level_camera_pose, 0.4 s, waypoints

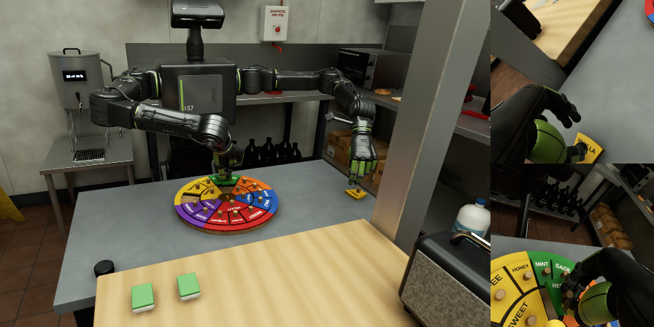R -50 447 855, 1 100 9, 31 -9 95, 2, tips 15 38 124, 25 56 125, 6 54 125, -10 43 56, -22 42 51. L 353 455 869, -2 100 -5, 14 5 99, 27, tips 15 -26 124, 24 -68 126, 6 -68 125, -10 -40 66, -22 -39 60. Base. Camera 522, 1 43 90, 100 -3 0
R487612464501600509531491595002t500500500i500500500m500500500r500500500l500500500 L588614467498600495514505599027t500500500i500500500m500500500r500500500l500500500 B500500500

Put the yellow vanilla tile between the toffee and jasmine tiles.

R488617464500598522529479594000t501511496i498492497m500498499r500500499l501499501 L597614469500600496500504600028t500501500m500499500
